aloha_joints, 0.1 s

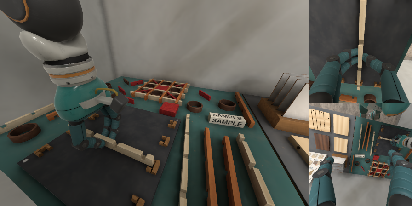R joints 121 66 -58 106 129 -113 -10, 319 -150 1261, 0 0 -100, 0 100 0, 126, tips 0 -75 146, 12 74 147, -12 74 147. L joints 97 61 -103 127 76 -62 76, 354 162 859, 8 -1 -100, -97 24 -8, 3, tips 0 10 144, 12 -10 146, -12 -10 146. Torso joints 480. Base. Head 10 30. Camera 197 15 1059, 85 15 -50, 17 -99 0
[1.686, 1.064, -1.804, 2.225, 1.318, -1.077, 1.323, 0.03, 0.000, 0.010, 0.144, 0.012, -0.010, 0.146, -0.012, -0.010, 0.146, 2.107, 1.149, -1.008, 1.855, 2.254, -1.965, -0.178, 1.00, 0.000, -0.075, 0.146, 0.012, 0.074, 0.147, -0.012, 0.074, 0.147, 0.480, 0.000, 0.000, 0.000, 0.170, 0.525]

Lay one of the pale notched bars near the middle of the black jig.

[1.677, 1.058, -1.806, 2.220, 1.307, -1.074, 1.327, 0.00, 0.000, -0.019, 0.126, 0.012, 0.014, 0.132, -0.012, 0.014, 0.132, 2.107, 1.149, -1.009, 1.855, 2.254, -1.964, -0.177, 1.00, 0.000, -0.075, 0.146, 0.012, 0.074, 0.147, -0.012, 0.074, 0.147, 0.480, 0.000, 0.000, 0.000, 0.170, 0.524]
